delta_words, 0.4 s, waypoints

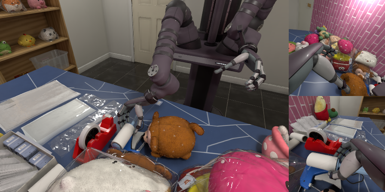R -72 504 475, -27 83 -49, -88 0 48, 49, tips 16 7 140, 21 69 141, 4 72 140, -12 67 136, -27 69 121. L 316 286 517, -77 48 -43, -43 12 90, 114, tips 15 24 137, 21 -109 141, 4 -109 141, -13 -110 136, -28 -111 118. Camera 559, 0 58 81, 100 1 0

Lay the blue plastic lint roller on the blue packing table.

R right 9 up 21 away 24 ccw 1 close 18t500521497i499491497m500494498r500497500l500498500 L right 0 tipaway 0
